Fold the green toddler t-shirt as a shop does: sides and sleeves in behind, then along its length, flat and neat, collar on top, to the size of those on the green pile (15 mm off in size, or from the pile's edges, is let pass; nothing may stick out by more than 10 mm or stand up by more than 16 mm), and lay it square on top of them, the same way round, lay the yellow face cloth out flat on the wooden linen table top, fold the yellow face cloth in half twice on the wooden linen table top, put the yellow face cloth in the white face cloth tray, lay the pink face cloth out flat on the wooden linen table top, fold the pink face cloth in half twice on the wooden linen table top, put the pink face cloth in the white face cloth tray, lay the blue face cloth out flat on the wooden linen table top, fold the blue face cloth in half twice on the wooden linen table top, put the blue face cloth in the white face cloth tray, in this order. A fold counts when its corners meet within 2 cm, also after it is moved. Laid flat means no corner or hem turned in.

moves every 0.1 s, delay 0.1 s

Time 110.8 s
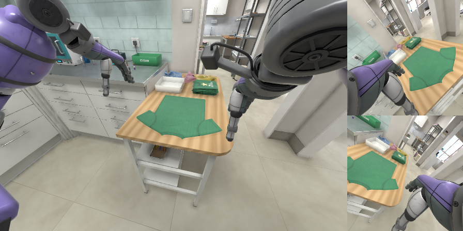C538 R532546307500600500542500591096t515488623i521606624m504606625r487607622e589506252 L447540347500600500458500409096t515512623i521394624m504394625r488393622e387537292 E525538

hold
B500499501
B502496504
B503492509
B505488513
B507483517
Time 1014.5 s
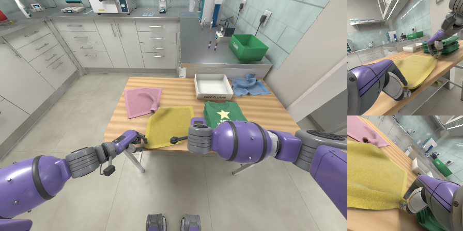C551 R520620319515598508514490598000t516539623i517556624m506545563r490543556e584569277 L461620305546588511470527409007t515469624i515437625m506456574r490460566e376561233 E500552

L492486498496503505500t500503500i500497501
L491482498495504507500t500504500i500497500
L491482501495504508500t500501500i500500499
L489483517496505509500i500501500
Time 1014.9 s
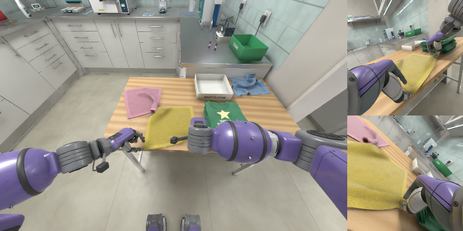C551 R520620319515598508514490598000t516539623i517556624m506545563r490543556e584569277 L458615303540592505465520409013t515473624i515434625m506456574r490460566e373554236 E500552

L487485536498506510500t500497500i500502500
L485485548499507511500t501494499i501503500r500500499
L486485548500507510500t500498500i500502500
L486484548500508510500t500497499i500503499
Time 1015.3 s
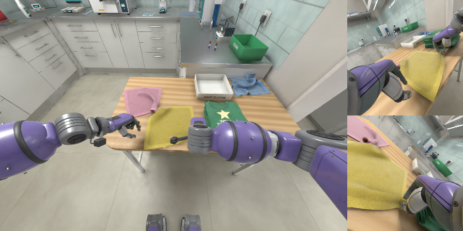C551 R520620319515598508514490598000t516539623i517556624m506545563r490543556e584569277 L452609317526596500455512411008t515469624i516436625m506456574r490460566e374550245 E500552

L486486546500507511500t501492498i501508498m500500497r500499498e512500533
L487497542501507510500t500501500i499500500m500501500r500500501
L487509536502507509500t500497499i500503499m500500499r500500499
L487516532501506508500t499503501i499497501m500500502r500500501
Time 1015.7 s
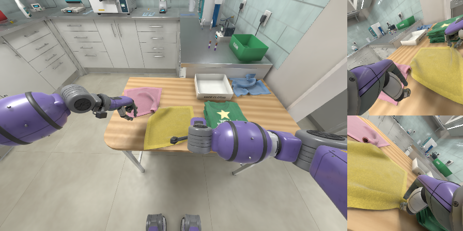C551 R520620319515598508514490598000t516539623i517556624m506545563r490543556e584569277 L446606335513599498445506417003t515466623i516440624m506457573r490460565e378550258 E500552

L487516531502506507500t500500501i500501500m500500501
L487517532502506507500t501494499i501505499m500500499r500500499
L488517529502506507500t500499501i500501501m500500501r500500501
L492516518501504505500t500495499i500503499m500500499r500500499
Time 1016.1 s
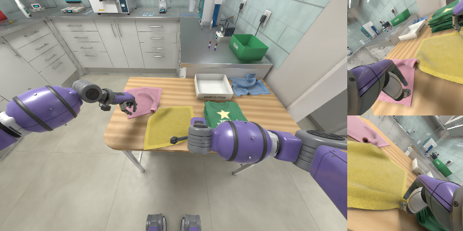C551 R520620319515598508514490598000t516539623i517556624m506545563r490543556e584569277 L440612348503600499437501422000t516464623i516443624m507457573r490460565e385554267 E500552

L497515507t499502501i499497501m500500501r500500501
L499515501i500498501
L500514500t500503501
L500509500
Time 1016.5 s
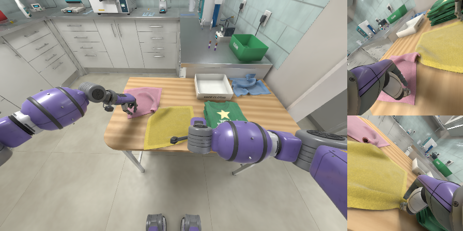C551 R520620319515598508514490598000t516539623i517556624m506545563r490543556e584569277 L439619352500600500435500424001t515465624i516440625m507457574r490460566e388557270 E500552

hold
L500500500
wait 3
L500501500
L500502500
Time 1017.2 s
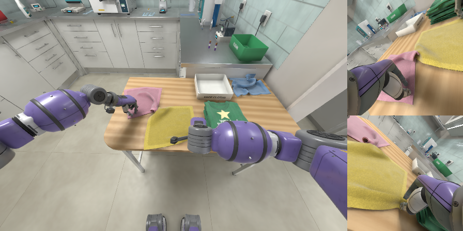C551 R520620319515598508514490598000t516539623i517556624m506545563r490543556e584569277 L439620352500600500435500424002t515466624i516440626m507457574r490460566e389558270 E500552

L500502500
L500502500
L499501500i500501500
L495501502
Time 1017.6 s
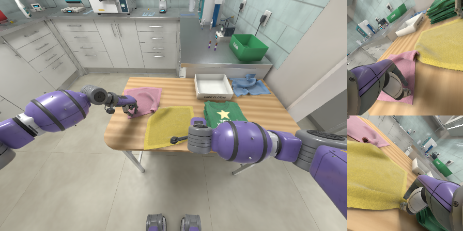C551 R520620319515598508514490598000t516539623i517556624m506545563r490543556e584569277 L439621352500600500436500424002t515466624i516440626m507457574r490460566e389558270 E500552

L491501504
L489501505
L488502505
L488501505i499500500
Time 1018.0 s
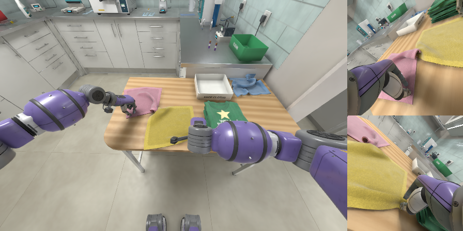C551 R520620319515598508514490598000t516539623i517556624m506545563r490543556e584569277 L435621353500600500435500424002t515465624i516441626m507457574r490460566e389558270 E500552

L488501506
L488501506t499501500i499499500
L489501506
L489501505
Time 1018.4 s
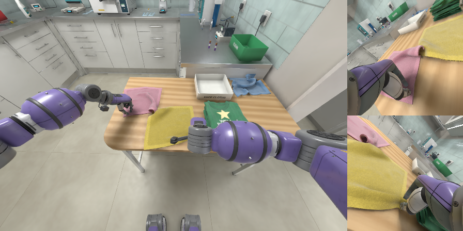C551 R520620319515598508514490598000t516539623i517556624m506545563r490543556e584569277 L431621355500600500435500424002t515465624i516441626m507457574r490460566e389558271 E500552

L488501505
L488501505
L488502506i499499499
L489502506
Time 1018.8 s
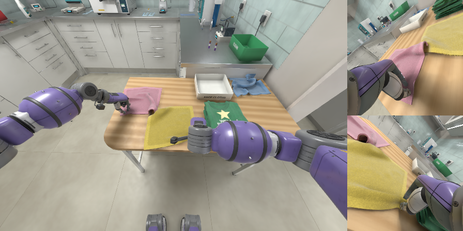C551 R520620319515598508514490598000t516539623i517556624m506545563r490543556e584569277 L427621357500600500436500424002t515466624i516441626m507457574r490460566e390558271 E500552

L489501506
L488501505t500499500
L488501505t500495498i500503499m500500499r500500499
L488501505t501490497i501508498m500500497r500500497
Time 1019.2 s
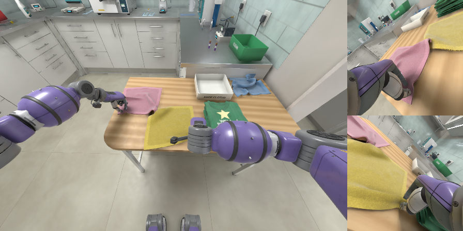C551 R520620319515598508514490598000t516539623i517556624m506545563r490543556e584569277 L422621359500600500435500424002t515465624i516441625m507456574r490460566e391558272 E500552

L489501506t501489496i502511497
L489501506t501490497i502510497m500500497r500500497
L490501506t501494498i501506498m500500497r500500497
L493500503t500497499i500503499m500500497
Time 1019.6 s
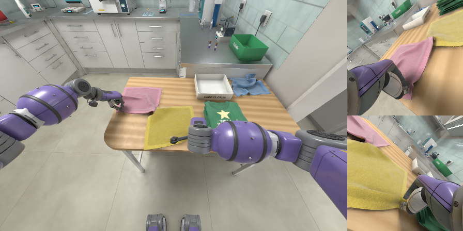C551 R520620319515598508514490598000t516539623i517556624m506545563r490543556e584569277 L417621362500600500435500424000t516457622i517447623m507456571r490460562e392558274 E500552

L497500501t500499500i500501500m500500497r500500497
Lt500501501i500499501m500500497
Lt500502501i500498501m500500497r500499498
L500499500t500502501i499498501m500500499r500499500
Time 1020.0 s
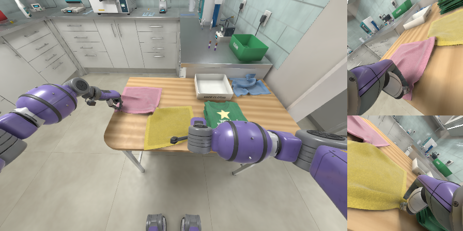C551 R520620319515598508514490598000t516539623i517556624m506545563r490543556e584569277 L416621362500600500435500424000t515458622i517446624m507456567r490460559e392558274 E500552

L501495501m500500502r500499502
L502489503t500502501i499498501m500500503r500500503
L504484505m500500503r500500503
L506483505t500505501i500497501m499500505r500501505
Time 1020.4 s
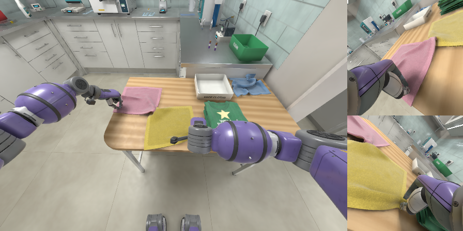C551 R520620319515598508514490598000t516539623i517556624m506545563r490543556e584569277 L416619363500600500436500424000t515461624i516444625m507456568r490459561e392557274 E500552

L508486506500499500500i500497500m499500505r500501505
L506493505m500501503
Lm500500502r500500501
hold
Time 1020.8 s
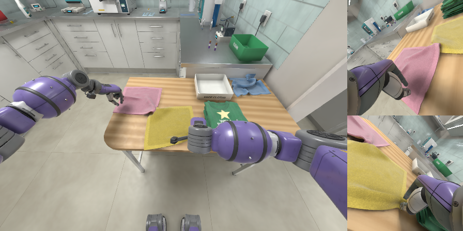C551 R520620319515598508514490598000t516539623i517556624m506545563r490543556e584569277 L419614365500600500436500423001t515465624i516441625m506457573r490460566e393555276 E500552

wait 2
L500501500
hold
L500501500
L500501500
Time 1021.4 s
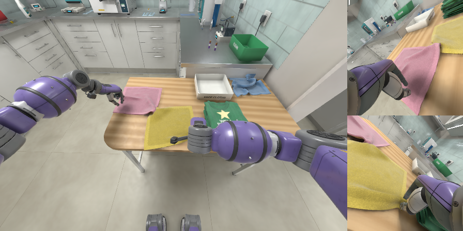C551 R520620319515598508514490598000t516539623i517556624m506545563r490543556e584569277 L419614365500600500436500423002t515465624i516441625m506456574r490460566e393555276 E500552

hold
L499501502
L498501506
L497500508
